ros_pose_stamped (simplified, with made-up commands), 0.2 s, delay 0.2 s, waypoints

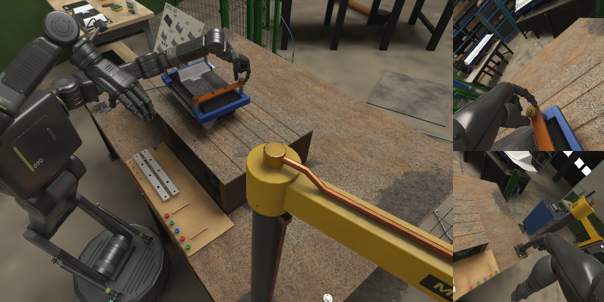R 431 71 638, -1 0 -100, 100 0 -1, 96, tips 15 -12 123, 21 106 124, 4 106 125, -13 107 122, -28 104 102. L 545 633 396, -1 0 -100, -58 -81 0, 4, tips -1 -35 125, 31 -62 126, 7 -45 75, -10 -41 67, -22 -40 60. Base. Camera 885 -399 1090, -27 63 -73, 94 33 -5
right_pose: {position: {x: 0.4315, y: 0.0709, z: 0.6384}, orientation: {x: -0.707, y: -0.707, z: 0.003, w: 0.000}}
right_gripper: {position: 0.0960}
right_thumb: {thumb_x: 0.0149, thumb_y: -0.0120, thumb_z: 0.1231}
right_index: {index_x: 0.0211, index_y: 0.1056, index_z: 0.1242}
right_middle: {middle_x: 0.0039, middle_y: 0.1063, middle_z: 0.1253}
right_ring: {ring_x: -0.0126, ring_y: 0.1067, ring_z: 0.1216}
right_little: {little_x: -0.0282, little_y: 0.1043, little_z: 0.1022}
left_pose: {position: {x: 0.5450, y: 0.6329, z: 0.3961}, orientation: {x: 0.952, y: -0.306, z: -0.005, w: 0.001}}
left_gripper: {position: 0.0036}
left_thumb: {thumb_x: -0.0012, thumb_y: -0.0348, thumb_z: 0.1246}
left_index: {index_x: 0.0310, index_y: -0.0622, index_z: 0.1261}
left_middle: {middle_x: 0.0069, middle_y: -0.0448, middle_z: 0.0746}
left_ring: {ring_x: -0.0102, ring_y: -0.0407, ring_z: 0.0674}
left_little: {little_x: -0.0218, little_y: -0.0400, little_z: 0.0603}
base: {forward: 0.0000, left: 0.0000, turn_left: 0.000}

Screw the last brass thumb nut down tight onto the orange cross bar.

right_pose: {position: {x: 0.4317, y: 0.0710, z: 0.6384}, orientation: {x: -0.707, y: -0.707, z: 0.001, w: 0.000}}
left_pose: {position: {x: 0.5449, y: 0.6330, z: 0.3962}, orientation: {x: 0.952, y: -0.307, z: 0.002, w: -0.001}}
left_gripper: {position: 0.0123}
left_thumb: {thumb_x: 0.0050, thumb_y: -0.0279, thumb_z: 0.1246}
left_index: {index_x: 0.0244, index_y: -0.0687, index_z: 0.1261}
left_middle: {middle_x: 0.0068, middle_y: -0.0448, middle_z: 0.0738}
left_ring: {ring_x: -0.0102, ring_y: -0.0407, ring_z: 0.0666}
left_little: {little_x: -0.0215, little_y: -0.0400, little_z: 0.0600}
base: {forward: 0.0000, left: 0.0002, turn_left: 0.000}
